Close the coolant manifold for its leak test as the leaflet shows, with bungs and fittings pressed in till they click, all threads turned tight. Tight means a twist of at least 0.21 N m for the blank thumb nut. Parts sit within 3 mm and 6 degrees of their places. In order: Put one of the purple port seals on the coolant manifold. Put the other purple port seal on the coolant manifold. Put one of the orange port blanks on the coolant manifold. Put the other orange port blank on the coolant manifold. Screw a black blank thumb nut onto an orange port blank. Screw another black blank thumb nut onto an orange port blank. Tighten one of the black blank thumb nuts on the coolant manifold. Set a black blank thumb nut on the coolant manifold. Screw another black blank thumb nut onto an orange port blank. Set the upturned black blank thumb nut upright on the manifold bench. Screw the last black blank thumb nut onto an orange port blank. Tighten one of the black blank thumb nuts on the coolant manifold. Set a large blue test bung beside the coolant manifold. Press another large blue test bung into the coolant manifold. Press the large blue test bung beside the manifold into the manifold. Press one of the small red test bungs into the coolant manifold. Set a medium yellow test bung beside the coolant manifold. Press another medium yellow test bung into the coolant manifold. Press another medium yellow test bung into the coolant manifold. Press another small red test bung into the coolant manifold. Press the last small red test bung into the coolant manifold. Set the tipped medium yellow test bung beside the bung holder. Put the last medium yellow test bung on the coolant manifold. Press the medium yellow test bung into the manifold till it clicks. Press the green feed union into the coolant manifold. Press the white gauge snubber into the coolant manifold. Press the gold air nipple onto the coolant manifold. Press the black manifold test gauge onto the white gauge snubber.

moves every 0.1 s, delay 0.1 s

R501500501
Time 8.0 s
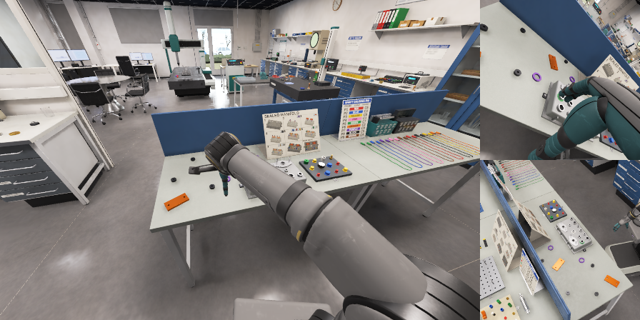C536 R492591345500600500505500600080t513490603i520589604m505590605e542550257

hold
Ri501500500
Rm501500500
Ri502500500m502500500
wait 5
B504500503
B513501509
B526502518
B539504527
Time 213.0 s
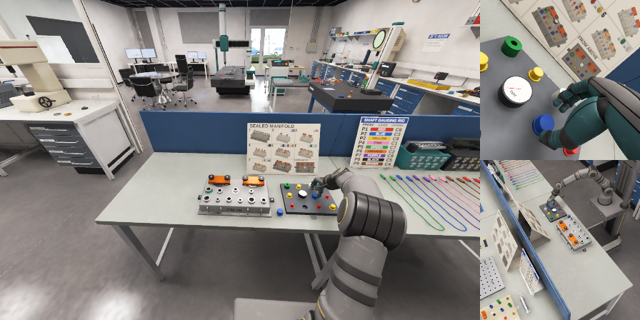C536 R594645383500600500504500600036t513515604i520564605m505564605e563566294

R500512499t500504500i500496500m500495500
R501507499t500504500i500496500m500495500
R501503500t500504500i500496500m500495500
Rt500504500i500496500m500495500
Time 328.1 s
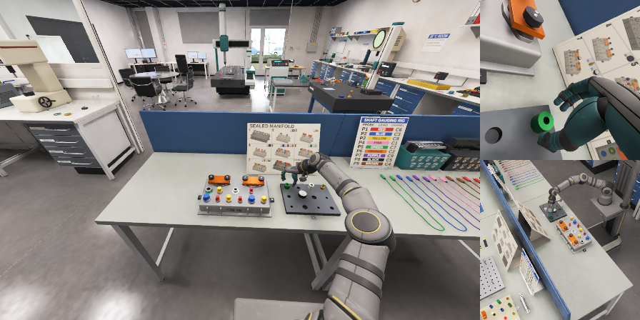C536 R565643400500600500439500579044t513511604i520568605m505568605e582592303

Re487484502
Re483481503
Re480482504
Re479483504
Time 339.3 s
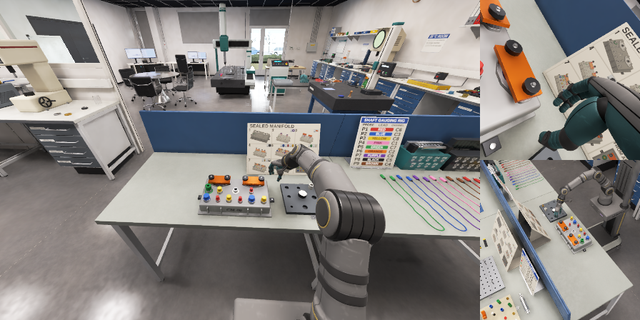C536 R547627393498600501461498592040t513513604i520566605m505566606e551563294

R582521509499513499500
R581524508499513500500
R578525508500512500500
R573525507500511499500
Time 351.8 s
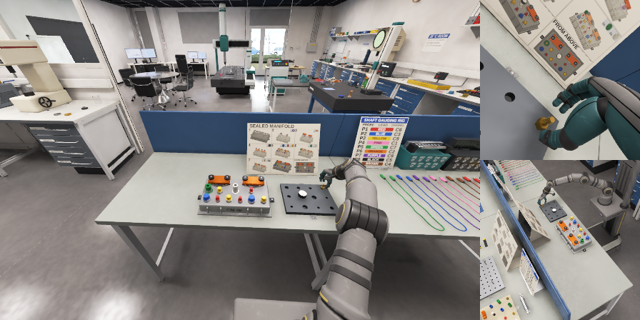C536 R611644398500600500504500600037t513514604i520564605m505564605e574585305

R500513501t500511500i500488500m500489500
R500518501t500512500i500487500m500488500
R500517500t500510500i499493500m500489500
R500512500t500508501i499494500m500495500
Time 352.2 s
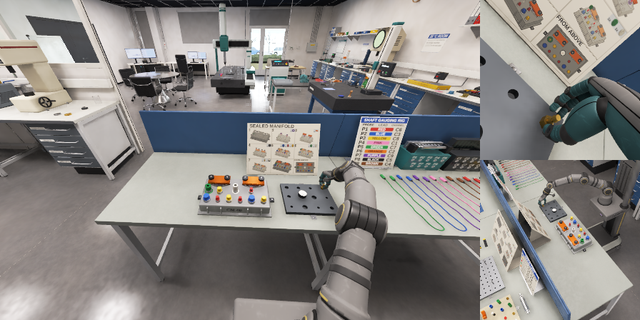C536 R611648398500600500504500600016t513525604i521553606m505554605e574586305

Rt500499501m500496500
R500505500t500502499i500497499m500498499
Rt500507497i499496498m500496498
Rt501511496i499495498m500495498
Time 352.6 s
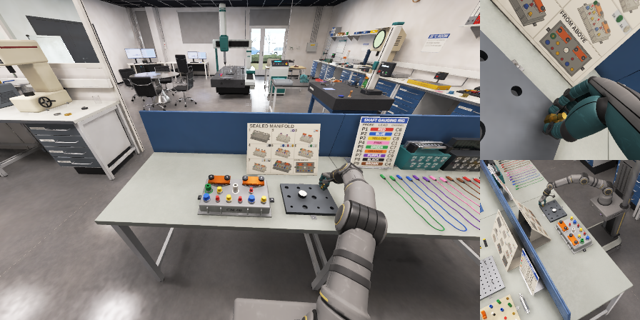C536 R611650398500600500504500600011t513525605i520549605m505550605e574587306

Rt501513496i499493498m500493498
Rt501513496
Rt501514496i499492498m500492497
Rt501515495
Rt501516495
Rt501518494i498492497m499491496
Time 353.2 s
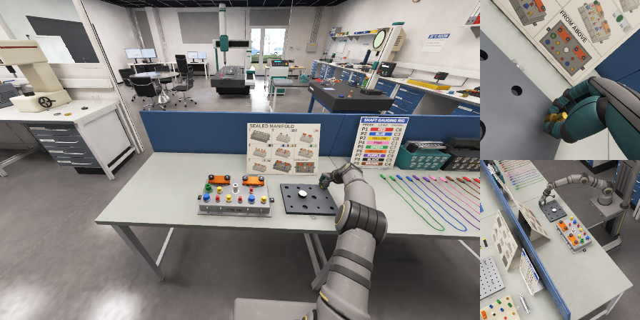C536 R611650398500600500504500600010t513526604i520548606m505549605e574587306

hold
R500499500
R500496500
R501492500
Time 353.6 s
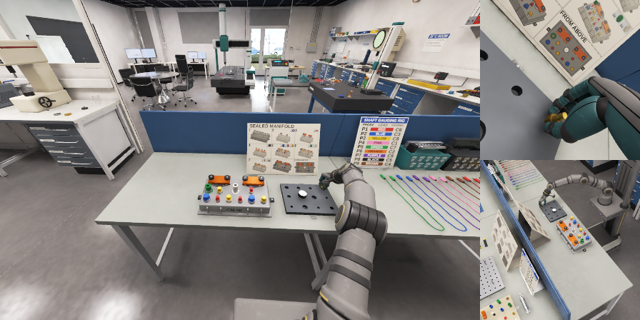C536 R610650398500600500504500600009t513526604i520548605m504549605e574587306

R500488500
R499483500
R496479500
R484476499e486481497
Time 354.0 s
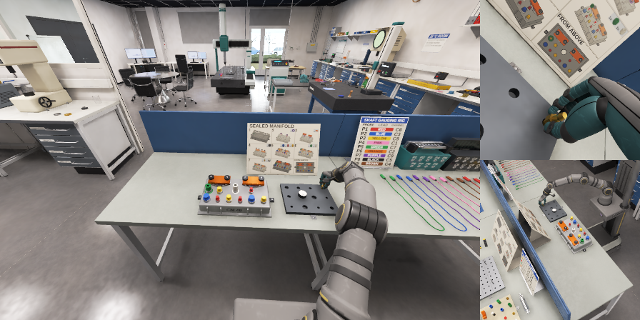C536 R610647398500600500504500600009t513526604i520548606m504549605e574585305

R465475497
R445474495
R430472493
R423472492
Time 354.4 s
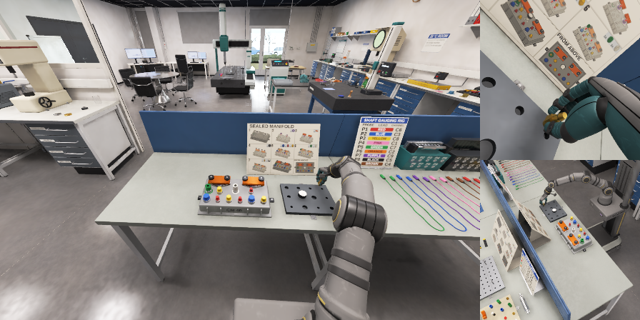C536 R602640398500600500504500600009t513526604i520548606m504549605e568578303

R420472491
R419472491
R419473492
R418475492
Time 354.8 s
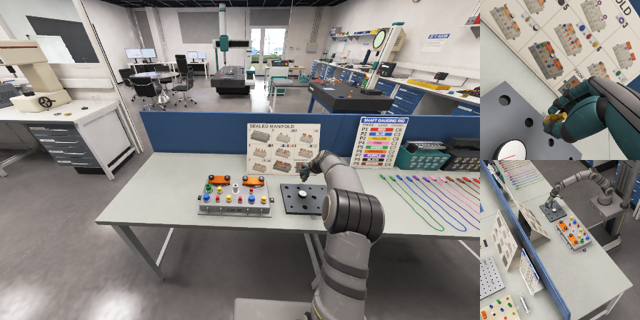C536 R577631395500600501504499600009t513526604i520548606m504549605e555565296

R418478492
R417480492
R417483492
R416486491
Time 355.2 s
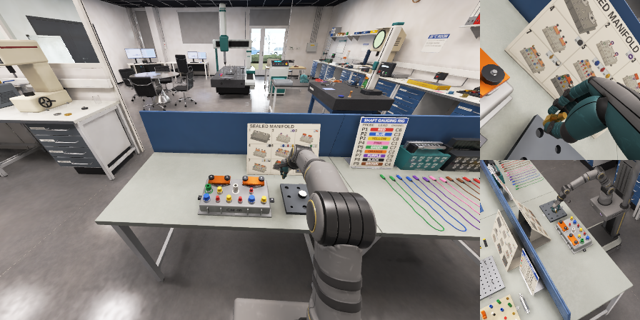C536 R551624393500600501504499600009t513526604i520548606m504549605e543560290

R415489491
R415492492
R416496492
R415500492
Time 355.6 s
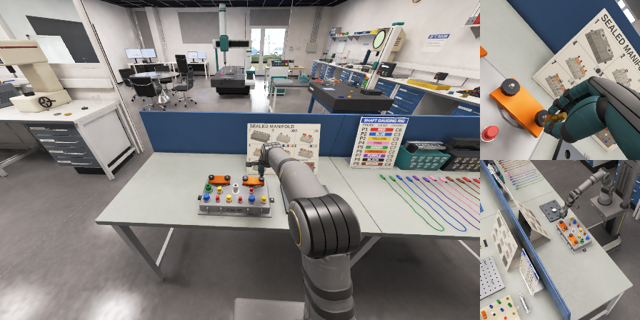C536 R524620390500600500504500600009t513526604i520548606m504549605e534558287

R416502492
R415504492
R415504492
R417505492
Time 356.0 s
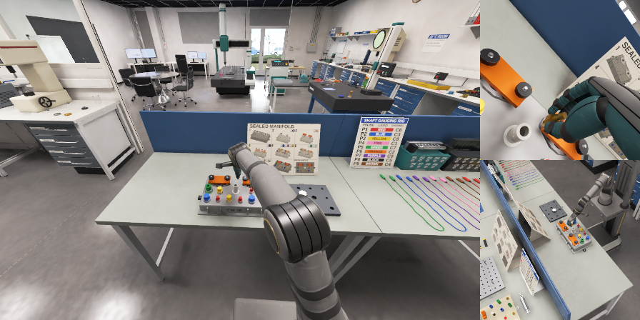C536 R493621387500600500504500600009t513526604i520548606m504549605e521563289

R422505492
R436508493
R456513495
R475515497
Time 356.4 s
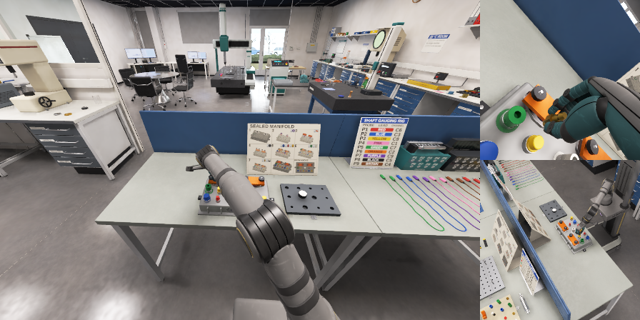C536 R471622385500600500504500600009t513526604i520548606m504549605e513570291

hold
hold
hold
hold
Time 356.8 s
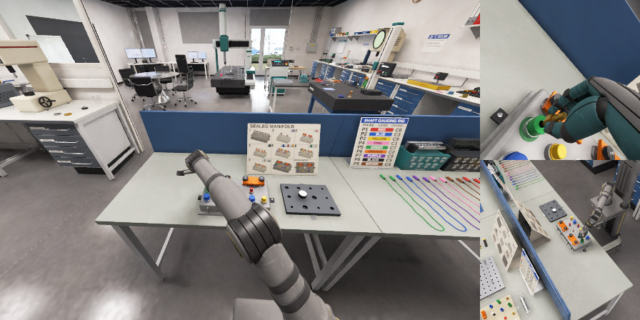C536 R464626384500600500504500600009t513526604i520548606m504549605e509573292

hold
hold
R502499500
R503499500
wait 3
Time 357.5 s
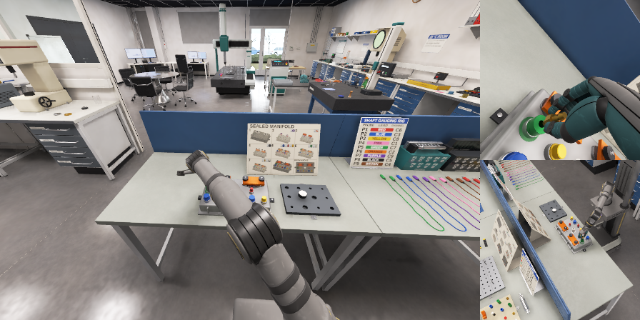C536 R465626384500600500504500600009t513526604i520548606m504549605e509573292

hold
R500502500501501501500
R500504500502502501500
R500505500
R501505501
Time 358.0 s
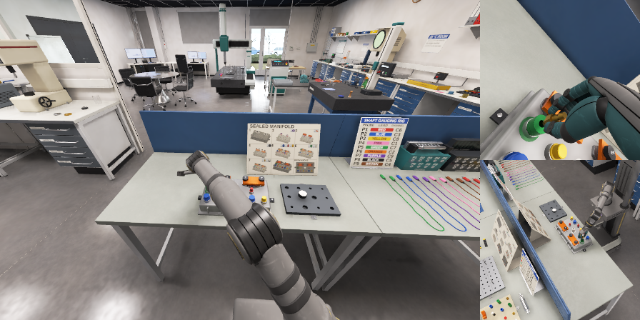C536 R464627384499600501505499600009t513526604i520548606m504549605e509573292

R502505502
R502505502
R502506501
R501506500
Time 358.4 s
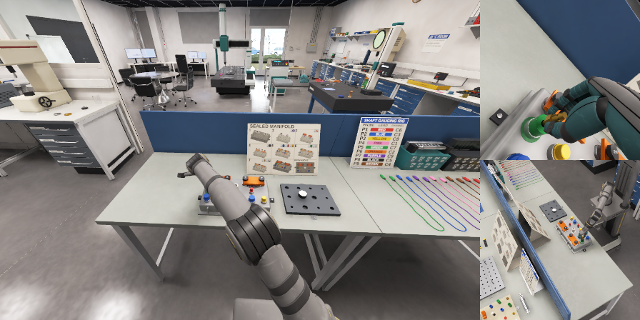C536 R465628385499600502506498600009t513526604i520548606m504549605e509573292

R501506500
R501504500
hold
hold
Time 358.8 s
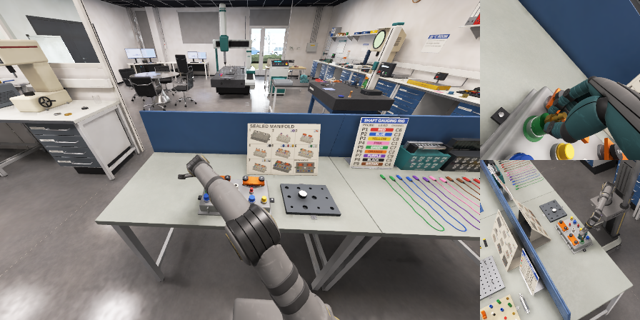C536 R465631385499600502506498600009t513526604i520548606m504549605e508573292

hold
Rt501509498i499496499m500496499
Rt500499500i500499500m500499500
Ri500501500m500501500
Rt500499500i500502500m500502500
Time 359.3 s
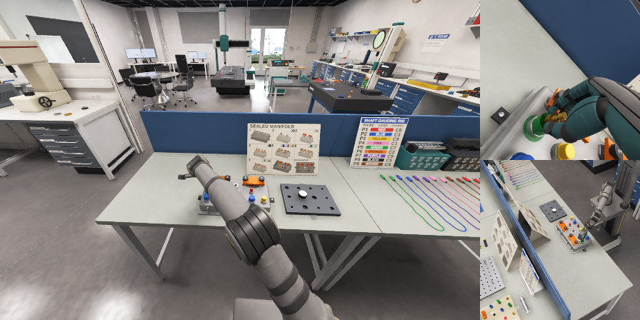C536 R465630385499600502506498600011t513525605i520549606m504549606e508573292

Rt500499500i500502500m500503500
Rt500498500i500503500m500503500
Rt500496500i500506500m500505500
hold
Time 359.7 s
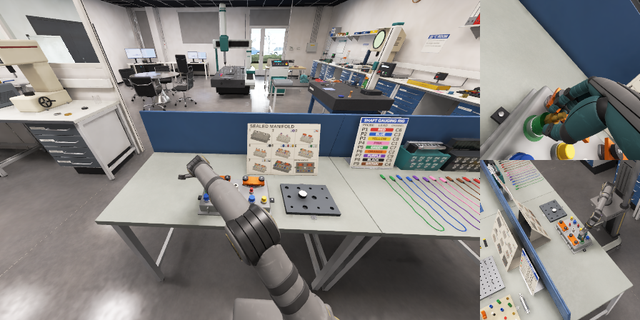C536 R465631385499600502506498600017t513523605i520552606m504553606e508573292

Rt499500500m501503500
Rt500502500
R501498500
R501496500499500500500
R501493499
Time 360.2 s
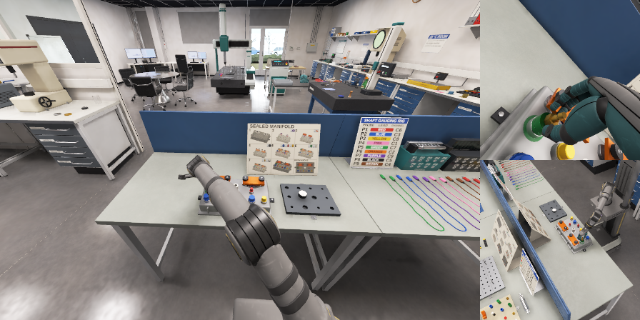C536 R465631385499600502506498600021t513522605i520556606m505556606e508573292

R501492499498500499500
R501493499
hold
hold
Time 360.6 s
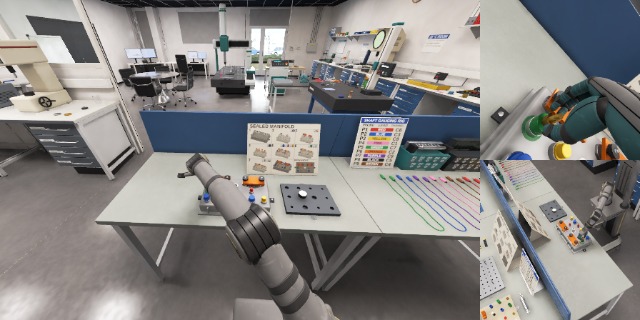C536 R465629384500600500506500600021t513523605i520556606m505556606e509573292

hold
hold
Rt500506500i500493500m500494500
hold
Rt500506499i500492499m500494499
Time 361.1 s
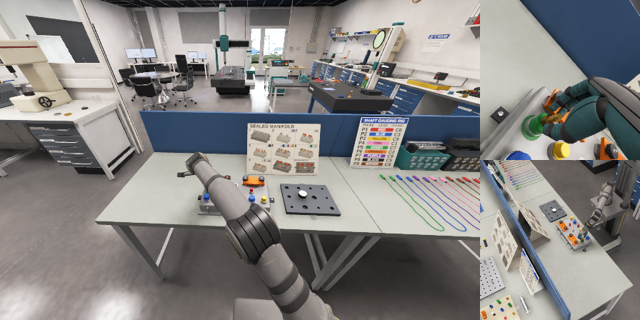C536 R465628384500600500506500600015t513525605i521553606m505554606e509573292

Rt500504499i499496499m500496499
Rt500505499i499496499
Rt500501500i500499500m500498500
hold
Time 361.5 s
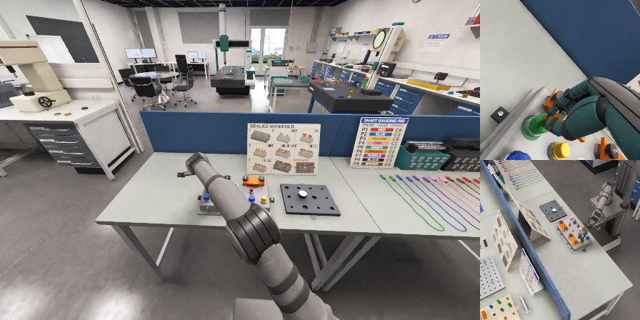C536 R465628384500600500506500600005t513530604i520547605m505549605e509573292

Rt500504499i499498499m500498499
Rt500503499i499498499m500499499
Rt500504499i499497499m500498499
Rt500505498
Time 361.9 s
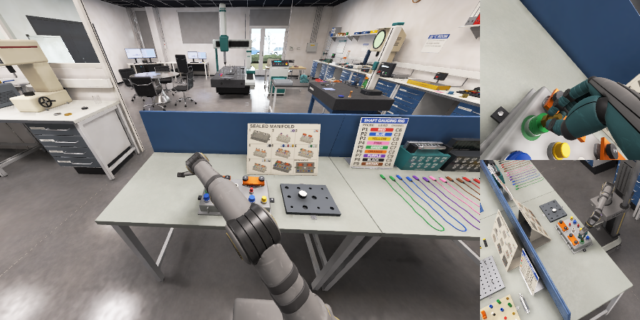C536 R465628384500600500506500600004t513531604i520547605m505548605e509573292

Rt500506498i500496499m500497499
hold
hold
R501501500t501506498
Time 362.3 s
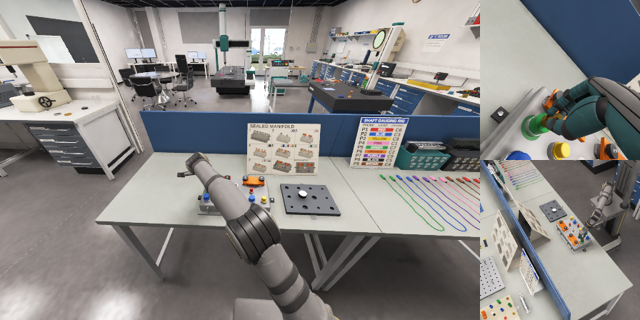C536 R465628384500600500506500600002t513531604i520546605m506547605e509573292

R500504500
R500508499
R499514499
R499516499t501508498i499497499m499497499
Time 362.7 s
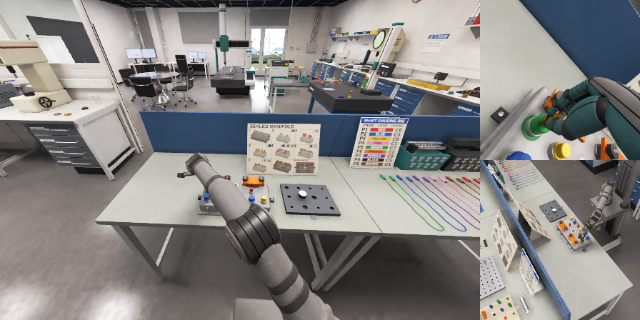C536 R464629384500600501506499600002t513531604i520546605m506547605e508574292

Ri499496499m499496499
R500510499t501509497
R501500500m500497499
R502495500
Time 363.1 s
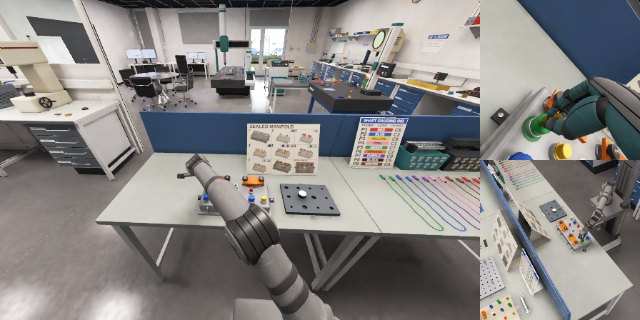C536 R464629385499600502506498600001t513531604i520545605m505546604e508574292

R502494500
hold
Rt500506499
Rt500506498
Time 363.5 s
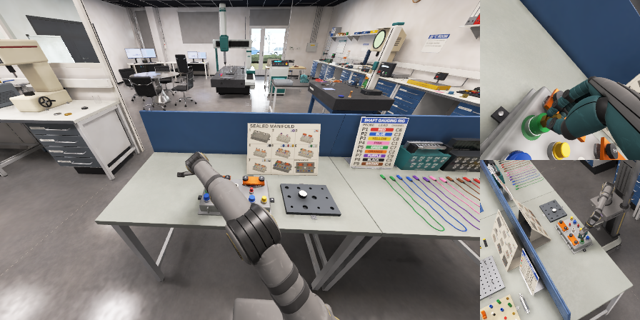C536 R465628384500600500506500600001t513532604i520545605m505546605e509573292

Rt501508497m500497498
Rt501506498m500497499
Rt500502500i500499500m500499500
R501497501500499500500t500499500i500501500m500501500
Rt500499500i500502500m500502500
R502496500t500499500i500502500m500503500
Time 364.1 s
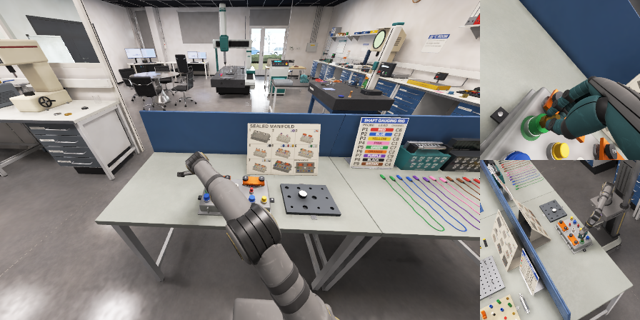C536 R465628384500600500505500600003t513530605i520545605m505546605e509573292

R504490500t500499500i500503500m500503500
R511484500500501500500t500495500i500507500m500506500
R530483500t500488499i500514499m500511500
R552485500t500485500i500517500m500515501
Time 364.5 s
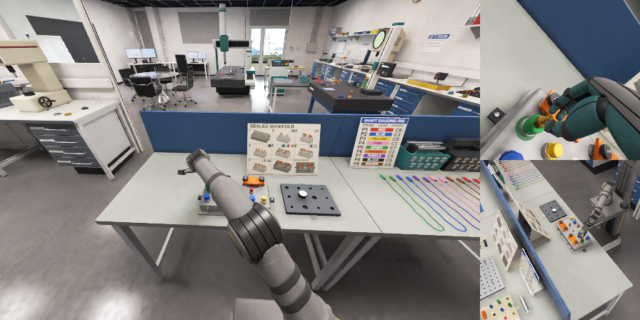C536 R466624384500600500505500600012t513526605i520551605m505552605e510573292

R573488500t500483500i500518500m500518500
R584490499t500485500i500514500m500515500
R589494499
R590497499499499500500t500495500
